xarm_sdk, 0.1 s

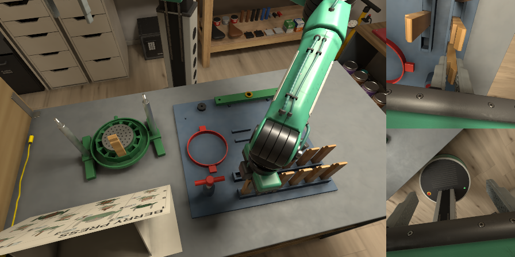R 402 -135 330, 0 0 -100, 0 -100 0, 110. L 674 501 116, -1 0 -100, 88 47 -1, 13. Base. Camera 922 426 684, -53 -18 -83, -30 95 -2
right.set_servo_cartesian([401.7, -134.8, 330.3, 179.9, 0.1, 0.0])
right.set_gripper_position(850)
left.set_servo_cartesian([673.8, 501.4, 115.7, -179.4, -0.2, 117.9])
left.set_gripper_position(101)
base.move(0.0, 0.0, 0.0)

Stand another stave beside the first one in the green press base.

right.set_servo_cartesian([401.7, -134.8, 330.2, 180.0, 0.1, 0.0])
left.set_servo_cartesian([674.1, 501.4, 120.8, -179.6, -0.3, 118.0])
left.set_gripper_position(54)
base.move(0.1, -0.1, 0.0)
